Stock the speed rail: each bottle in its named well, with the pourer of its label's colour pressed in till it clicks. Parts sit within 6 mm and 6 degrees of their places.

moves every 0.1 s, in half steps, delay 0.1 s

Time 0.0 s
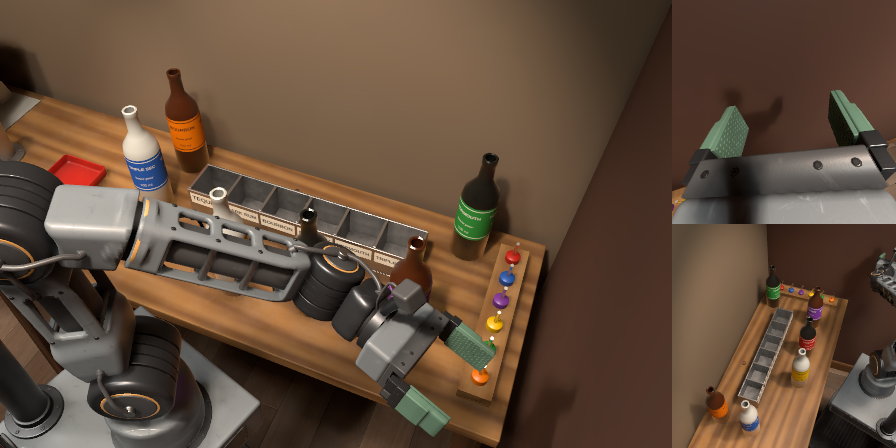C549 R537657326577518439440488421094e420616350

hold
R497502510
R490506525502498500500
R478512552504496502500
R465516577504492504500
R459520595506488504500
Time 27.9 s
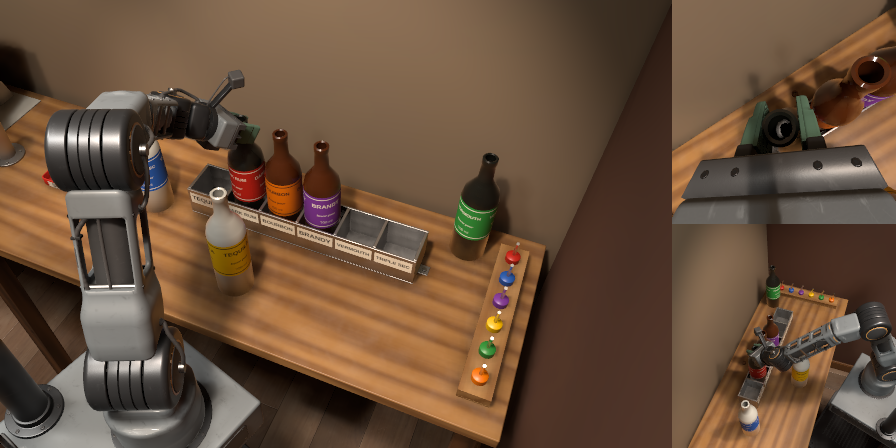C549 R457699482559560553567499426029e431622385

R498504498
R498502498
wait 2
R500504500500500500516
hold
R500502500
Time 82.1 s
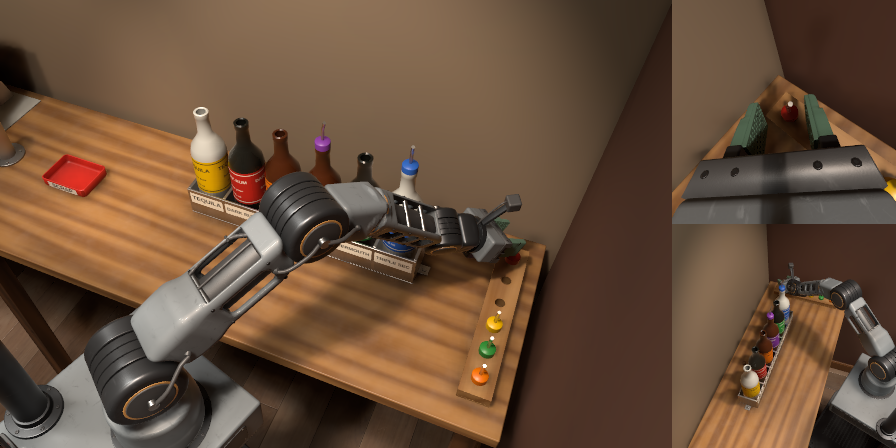C549 R588732444580548535540501408045e492660389

R529554512
R523544510500500500492
R517530507
R510518505500500500471
R506510502
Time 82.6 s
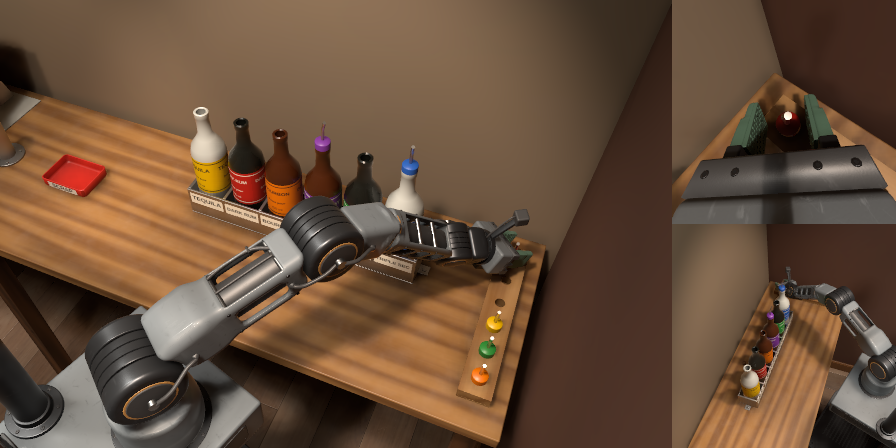C549 R594744447580548535540500408045e496672391

R502506502
hold
hold
hold
hold
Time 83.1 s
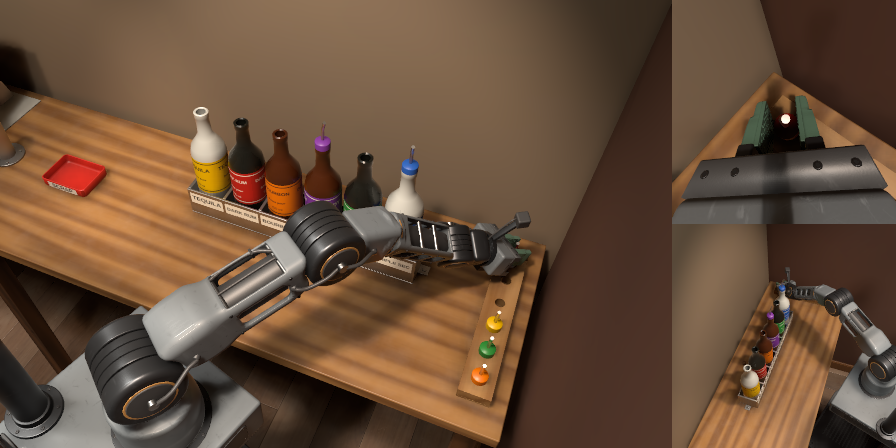C549 R595745447580548535540501408028e497673391

hold
R500486500
R500470500
R498444500
R494424500
R486404501500500498500
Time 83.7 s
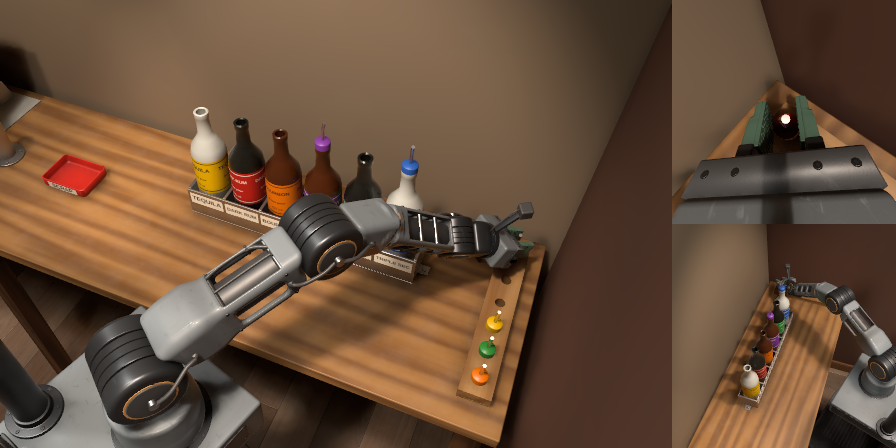C549 R595734447580548535540501408028e494666390

R478394502
R468392500502500498500
R462394499502500498500
R462396497502500496500
R462394497502500496500
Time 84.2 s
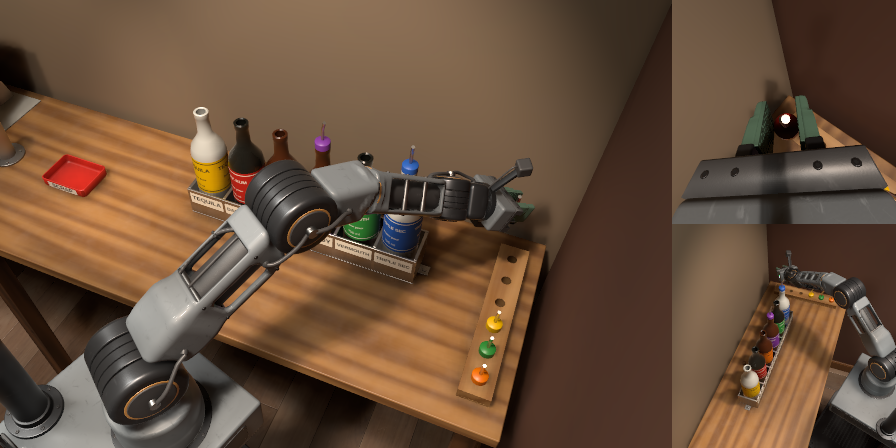C549 R586706447582546535540500408028e484645386

R464394497502500494500
R462394501504498494500
R460396505506496494500
R457396511508496493500
R445406518508494493500
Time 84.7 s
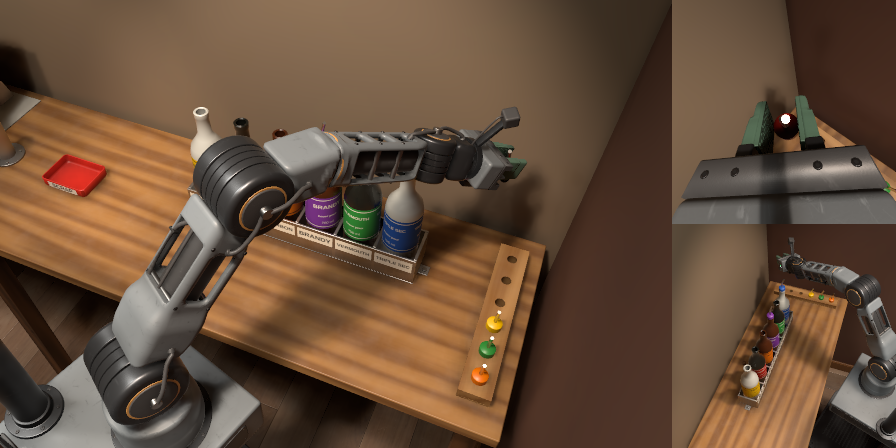C549 R575678447583540539541502409028e470631379

R434420527506492496500
R418444538504488498500
R407468545500484500500
R399486545496480502500
R395496546494480502500
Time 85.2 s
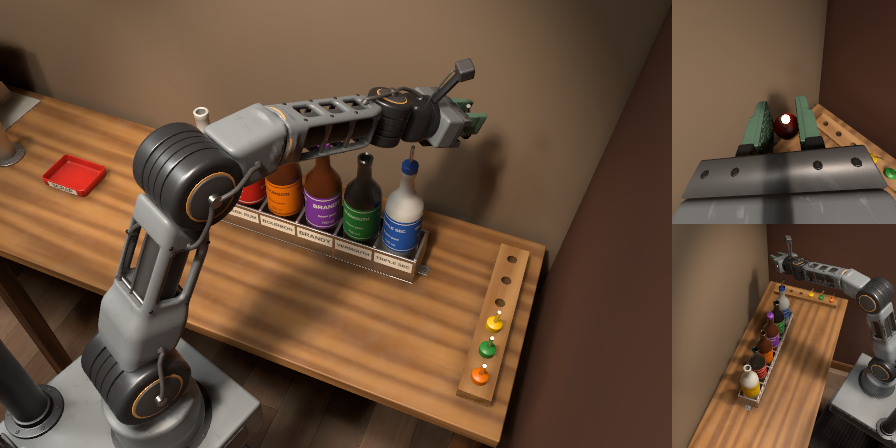C549 R552664456578538549552503415028e456622374

R393500544496482502500
R393504544496482502500
R393504542496482502500
R395504542496482502500
R393502540498482502500
